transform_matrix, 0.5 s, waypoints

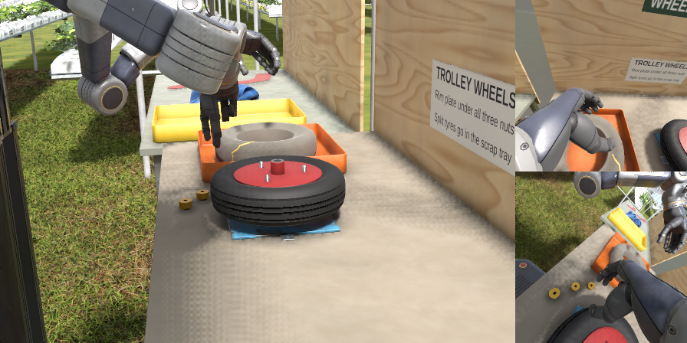R 331 37 143, 1 0 -100, -11 99 0, 46, tips 15 16 124, 24 77 126, 6 77 125, -10 40 64, -22 39 58. L 460 311 241, 23 -64 -73, -96 -27 -6, 65, tips 15 -7 124, 21 -87 125, 4 -87 126, -13 -87 122, -28 -89 109. Base. Camera 290 -1253 457, 9 95 -29, 99 -11 -3
right matrix: -0.993 -0.115 0.011 0.331 -0.115 0.993 -0.003 0.037 -0.010 -0.004 -1.000 0.143; gripper: 0.046; thumb: 0.015 0.016 0.124; index: 0.024 0.077 0.126; middle: 0.006 0.077 0.125; ring: -0.010 0.040 0.064; little: -0.022 0.039 0.058
left matrix: 0.158 -0.961 0.229 0.460 -0.717 -0.271 -0.642 0.311 0.679 -0.062 -0.731 0.241; gripper: 0.065; thumb: 0.015 -0.007 0.124; index: 0.021 -0.087 0.125; middle: 0.004 -0.087 0.126; ring: -0.013 -0.087 0.122; little: -0.028 -0.089 0.109
base: 0.000 0.000 0.000

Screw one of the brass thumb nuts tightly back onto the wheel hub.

right matrix: -0.647 -0.763 0.003 0.301 -0.763 0.647 -0.003 0.066 0.000 -0.004 -1.000 0.075; index: 0.024 0.078 0.126; middle: 0.006 0.078 0.126; ring: -0.010 0.040 0.066; little: -0.021 0.039 0.060
left matrix: 0.158 -0.961 0.229 0.460 -0.717 -0.271 -0.643 0.311 0.679 -0.062 -0.731 0.241; middle: 0.004 -0.088 0.126
